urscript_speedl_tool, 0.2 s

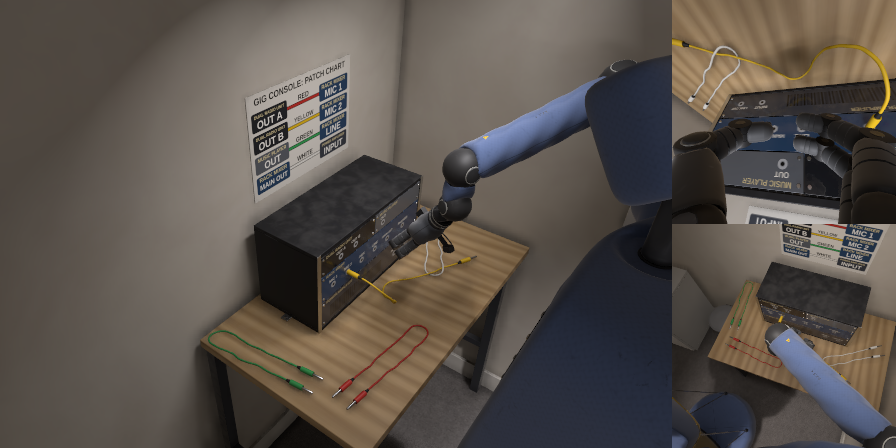R 205 909 1183, -30 82 49, -80 7 -60, 25, tips 0 -24 159, 15 23 160, -15 23 160. Base. Camera 1861, 0 58 82, 100 -1 0

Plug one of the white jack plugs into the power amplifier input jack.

speedl(in_tool([-0.045, -0.262, 0.071, 0.20, -0.39, 0.32]), a=5)
rq_move(213)
set_thumb([0.000, 0.000, 0.000])
set_index([0.000, 0.000, 0.000])
set_middle([0.000, 0.000, 0.000])
set_base([0.000, 0.000, 0.00])
